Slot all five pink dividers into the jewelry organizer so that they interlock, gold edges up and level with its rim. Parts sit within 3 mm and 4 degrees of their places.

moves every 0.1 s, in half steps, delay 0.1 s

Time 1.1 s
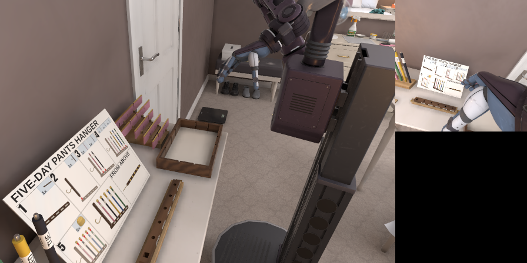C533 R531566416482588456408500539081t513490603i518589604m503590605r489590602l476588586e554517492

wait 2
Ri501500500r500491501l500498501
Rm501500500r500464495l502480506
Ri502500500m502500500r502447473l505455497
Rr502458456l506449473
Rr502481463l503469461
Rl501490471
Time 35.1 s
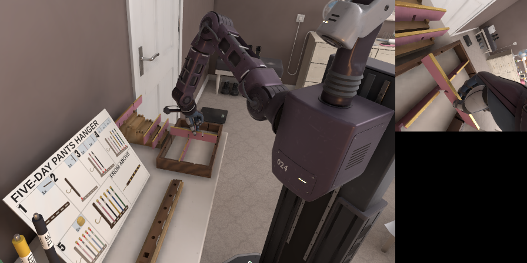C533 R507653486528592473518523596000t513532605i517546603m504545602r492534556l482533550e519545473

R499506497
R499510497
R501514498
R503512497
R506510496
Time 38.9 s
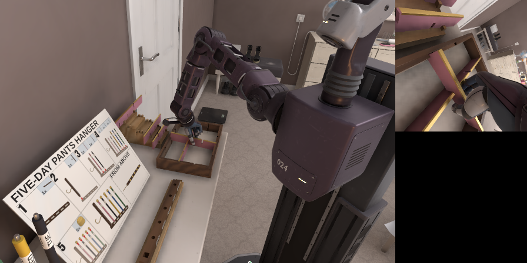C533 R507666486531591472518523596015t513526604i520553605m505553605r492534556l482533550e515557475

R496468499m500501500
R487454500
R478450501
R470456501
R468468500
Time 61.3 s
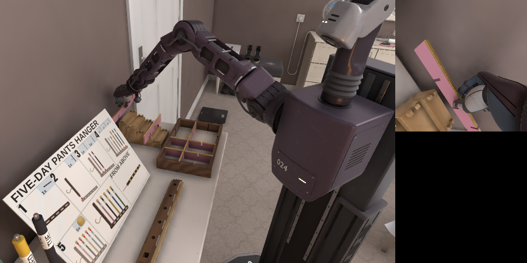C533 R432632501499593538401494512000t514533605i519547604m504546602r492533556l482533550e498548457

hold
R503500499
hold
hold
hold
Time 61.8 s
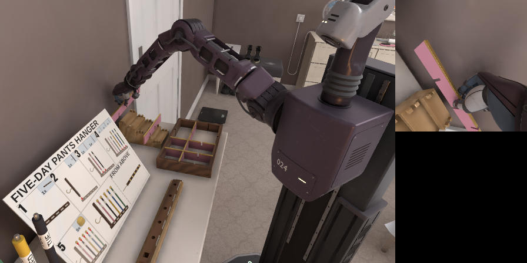C533 R432631501503593537401498512000t514533605i519547604m504546602r492533556l482533550e498547456

R519498494
R540498488
R563498481
R580498476
R596498473500502500500e542452508
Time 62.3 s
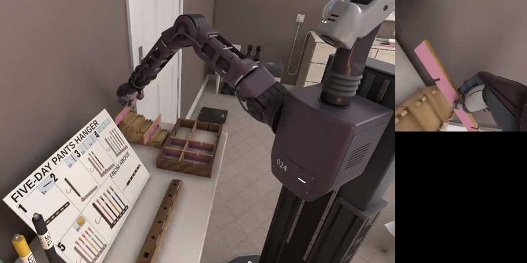C533 R438631499503593537401498511000t514533605i519547604m504546602r492533556l482533550e501543456

R607502470e544454506
R614508468499502497500e544460508
R616514469497502495500e544470513
R615520471496502494500e539478515
R615528471496502492500
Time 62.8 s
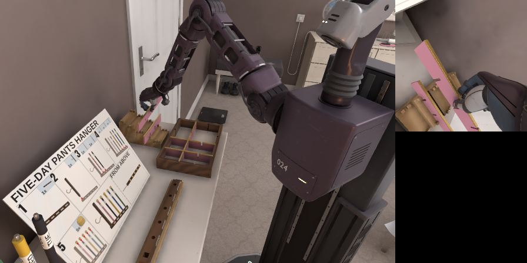C533 R462632492503593537401499513000t514533605i519547604m504546602r492533556l482533550e512532458

R616532469
R614536468498502493500
R614538468
R611538470497500495500e516522528
R605540470497500495500
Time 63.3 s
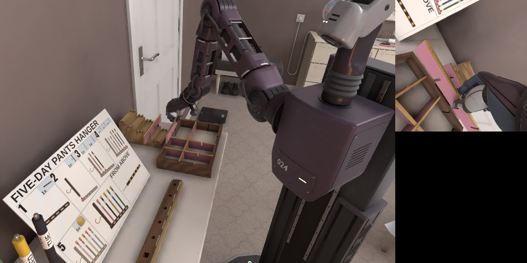C533 R490640486508593535401503514000t514533605i519547604m504546602r492533556l482533550e519532464

R591540474
R577540477499502496500
R561536482499500497500
R542530487
R529524489
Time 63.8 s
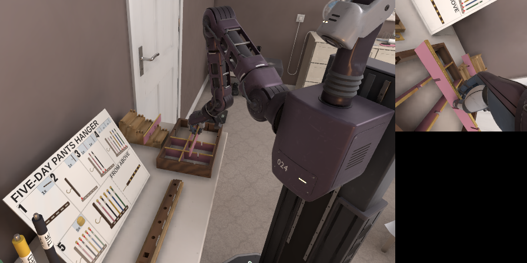C533 R511649480510594533401506514000t514533605i519547604m504546602r492533556l482533550e520541471

R515514492
R506506496501500498500
hold
hold
hold
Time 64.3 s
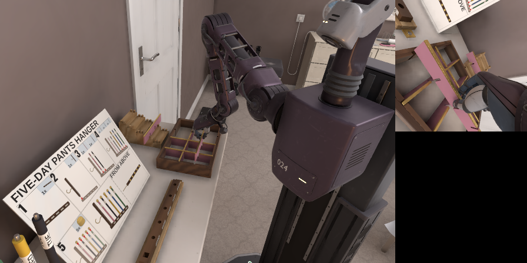C533 R514653479511594533401507514000t514533605i519547604m504546602r492533556l482533550e520546473

hold
hold
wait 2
R497496497498502499500
hold
R497500497498502499500
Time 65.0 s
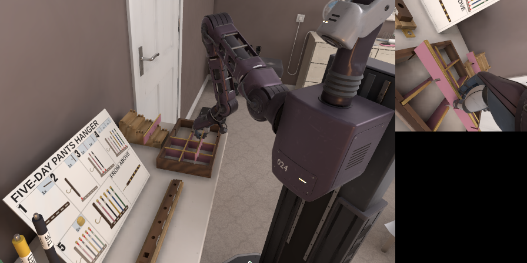C533 R514652479511594532401507514000t514533605i519547604m504546602r492533556l482533550e520545473

R499508496
R499512496
R501514498
R500510500
R501508503
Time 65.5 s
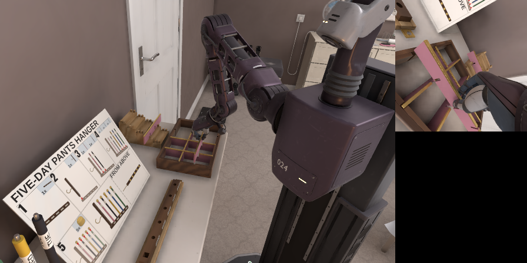C533 R514654478512594532401507515000t514533605i519547604m504546602r492533556l482533550e519547474

R499506502
R500510500
R501510496502500501500
R501512496504500499500
hold
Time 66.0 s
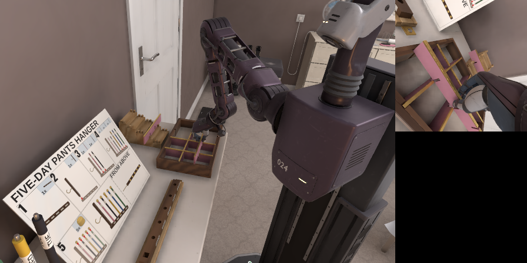C533 R514657479512594532401507515000t514533605i519546604m504545602r492533556l482533550e519549475

hold
hold
hold
hold
hold
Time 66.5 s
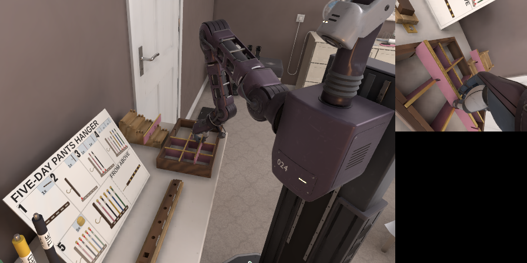C533 R514658479512594533401507515000t514533605i519546604m504545602r492533556l482533550e518551475

R499506497
R499514497
R499522497
R501526498
R501528496
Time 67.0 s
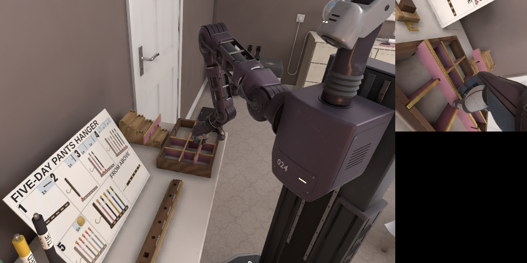C533 R514661479512594533401507515000t514533605i519546604m504545602r492533556l482533550e518553476

R501528496
R499518497
hold
hold
hold
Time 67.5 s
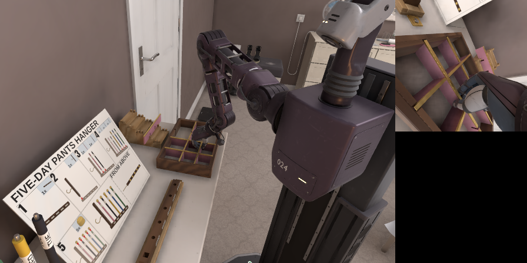C533 R514665479512594533401507515000t514533605i519546604m504545602r492533556l482533550e517559477

Rt500506498i499497499m500498499
R501500498t500499500i500499500m500499500
Rt500498500i500502500m500502500
Rt500496500i500504500m500504500
Ri500505500m500504500
Rt500495500m500503501
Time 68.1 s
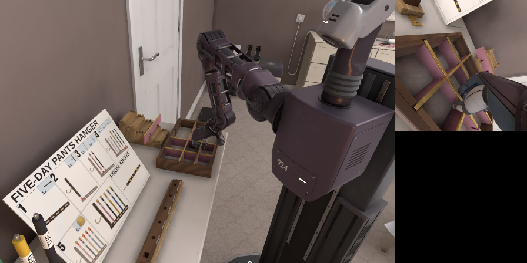C533 R514665479512594533401507515007t514529605i518549604m503548602r492533556l482533550e517559477

Rt499496500i501501501m501501502
R501488498i501501501m501502502
R501468498m501502502
R488448504t500500499m501502501
R468438513503500499500e510422476
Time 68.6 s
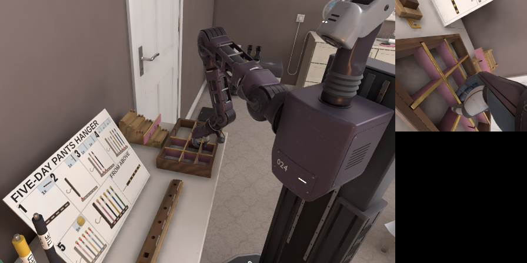C533 R514662479512594533401507515014t513525605i520552605m505552605r492533556l482533550e517557477

R442438527504498499500i500501500e504422468
R418444538509496499500m500501500
R401454543513492504500
R389464543516490509500
R387476540514494509500
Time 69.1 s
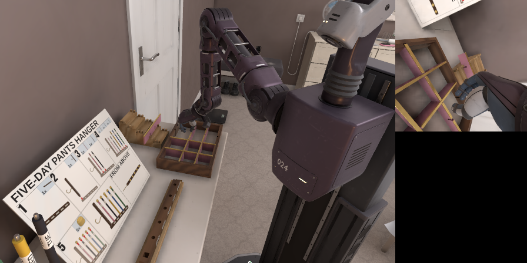C533 R497649487510591540401506512015t513525604i520553605m505553605r492533556l482533550e518541470

R384486539506504500500e465506480
R389492537500514494500e449510470
R396496535496518488500e437516460
R410498531496518488500
R426498526495516490500
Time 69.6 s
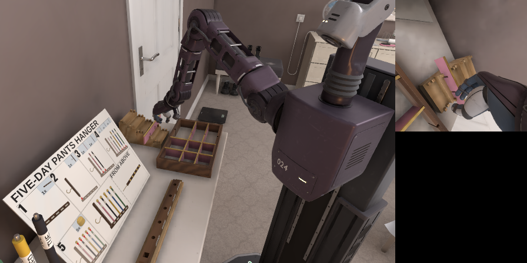C533 R469647497518590540403510520015t513525604i520553605m505553605r492533556l482533550e506542462

R446498518497512495500
R462498513499508497500
R477498507500504500500
R490498505
hold
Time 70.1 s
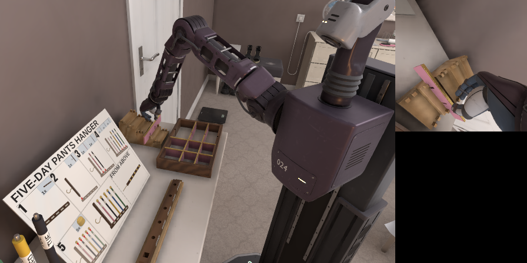C533 R460646500523590538404513526015t513525604i520553605m505553605r492533556l482533550e499546456

hold
hold
hold
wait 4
R501510496500502500500
R501524496
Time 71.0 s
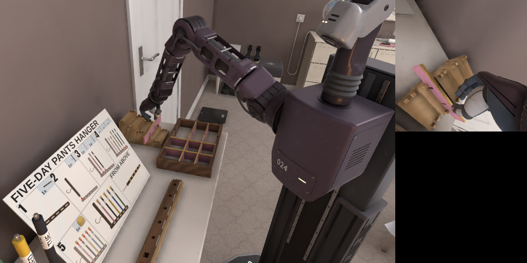C533 R460647501522590538404513526015t513525604i520553605m505553605r492533556l482533550e499546457

R501538498502502501500
R501544498
R503538499
R503526499
R501514498
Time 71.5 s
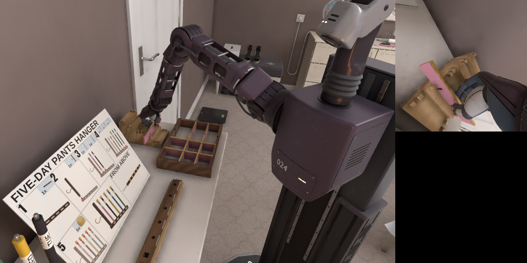C533 R460655501523590538405512527015t513525604i520553605m505553605r492533556l482533550e497553458

R501506498
R501504498
hold
hold
R501498498
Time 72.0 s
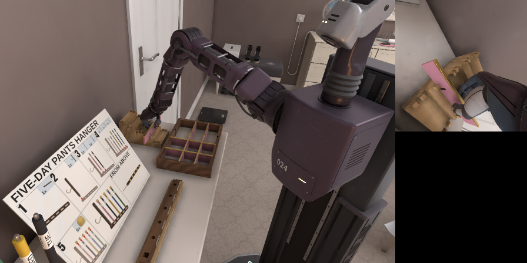C533 R460657500523590538405512527015t513525604i520553605m505553605r492533556l482533550e497555459

hold
Rt500507500i498495499m499494498
hold
Rt500508499i499495498m499494497
Rt501509498i500495498m499494497
Rt501510497i500495498
Rt501511497m500495498
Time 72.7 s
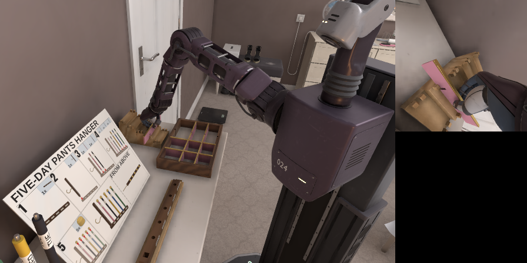C533 R460657500523590538405512527002t513533604i518547603m503547602r492533556l482533550e497555459

Rt501512496i500497500m500495497
Rt501512496m501494497
hold
Ri499494498
hold
hold
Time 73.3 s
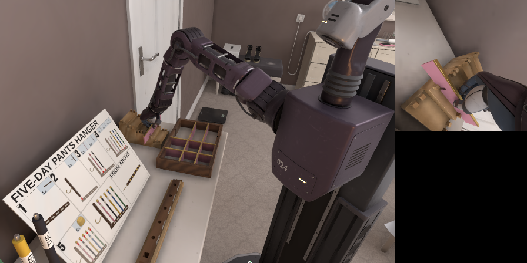C533 R460657500522590538405512527001t513533604i518547604m504547602r492533556l482533550e497555459

R501486498
R501474498
R501456498499496497500
R503446499497490495500
R503446499497488495500
R503454499497490497500
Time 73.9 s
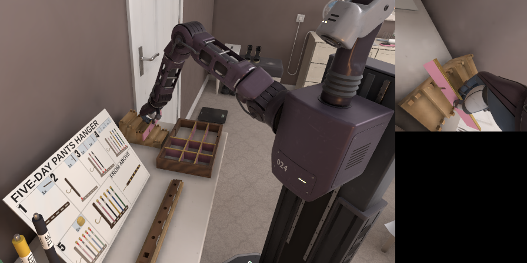C533 R460650500523590538404514525000t513533604i518547604m504546602r492533556l482533550e499549458

R503472499499494497500
R501488498
hold
hold
hold
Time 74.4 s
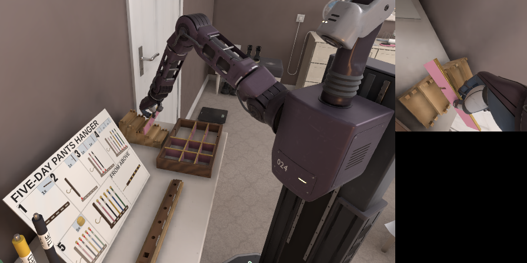C533 R460645501523590538403516520000t513533604i518547604m504546602r492533556l482533550e501544457

R514498484499500502500
R532498468498500506500
R551498456497498514500e545476530
R565498452498494518500
R574498455497482520500
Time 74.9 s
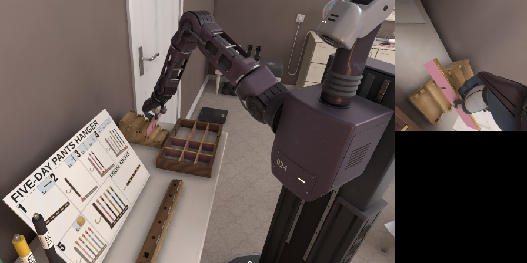C533 R465644496519591537403512519000t513533604i518547604m504546602r492533556l482533550e505541460

R579498459499472521500
R578500467499464521500
R576500475500460519500
R573500484504456514500e572508537
R571500490505454510500e561506527
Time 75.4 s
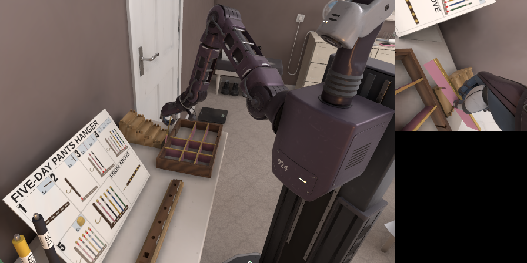C533 R482644487494592538400495497000t513533604i518547604m504546602r492533556l482533550e526540473

R566500497506454506500e552506520
R565500503507452504500e549506516
R560500510508450501500e537504510
R558502515509448497500
R552502520511446493500
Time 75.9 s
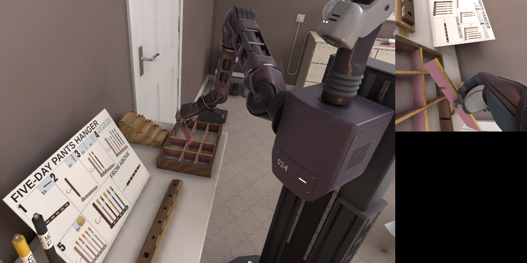C533 R497644487474589536409490459000t513533604i518547604m504546602r492533556l482533550e539541478

R549502525510442489500
R543506529510438482500
R537510534510434478500
R526516536508434477500
R516520535505438479500
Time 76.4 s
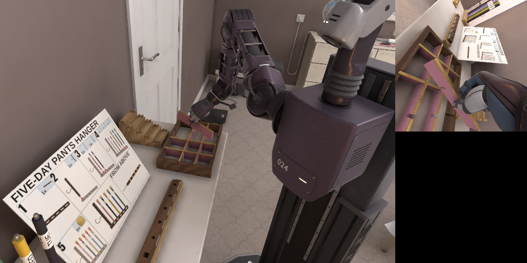C533 R508645494467590529439503421000t513533604i518547604m504546602r492533556l482533550e535542478

R507524530504448480500
R501524523505458485500e449548500
R497522516503468491500
R497520509501478496500
R497512503501488498500
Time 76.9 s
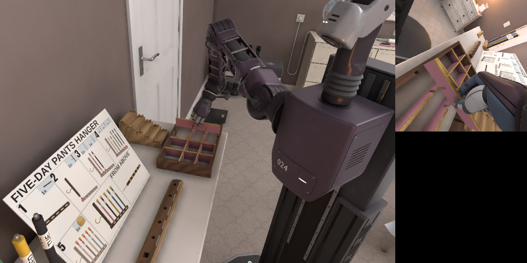C533 R511651501470594519477512404000t513533604i518547604m504546602r492533556l482533550e523552478

hold
hold
hold
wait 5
R499504497
R499510497502498501500
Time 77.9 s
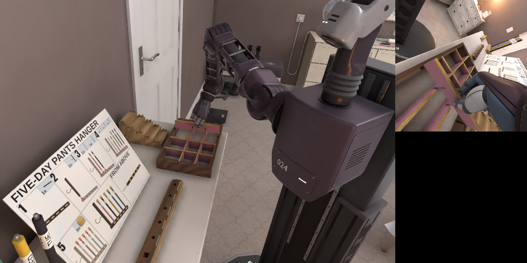C533 R510653502470594517482512402000t513533604i518547604m504546602r492533556l482533550e522554478

R499514496
R499514497
R499510497
R496508499
R496506499
